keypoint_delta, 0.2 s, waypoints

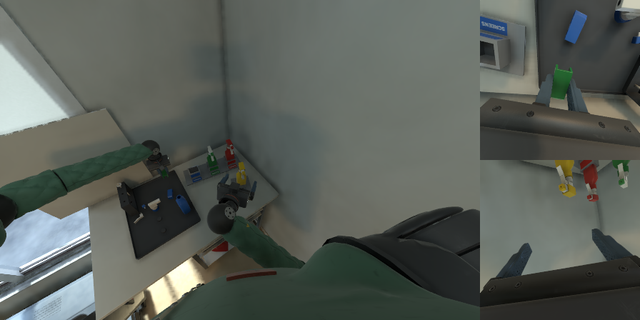R 5 553 372, 28 36 89, -95 0 30, 110. L -454 782 580, -1 100 0, -90 0 -44, 25. Base. Camera 902, 0 75 66, 100 0 0

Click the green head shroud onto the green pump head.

R500500500 L545471519505500503495500497 B500500500
